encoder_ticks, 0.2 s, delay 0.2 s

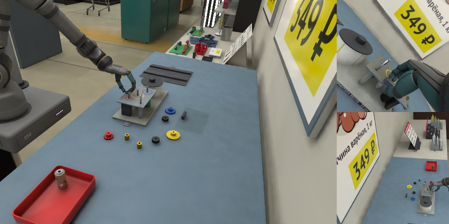R joints -41 11 15 130 -93 47 129, 399 258 91, 34 -3 -94, 94 1 34, 26, tips 13 20 105, 17 59 105, 4 58 105. Torso joints 531. Base. Camera 759 -486 528, -20 81 -55, 95 29 9
1586,2178,2216,3526,994,2578,3511,26,13,20,105,17,59,105,4,58,105,531,0,0,2048

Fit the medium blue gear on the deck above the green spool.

1597,2108,2221,3501,1093,2566,3381,25,13,20,105,17,58,105,4,58,105,531,0,0,2048
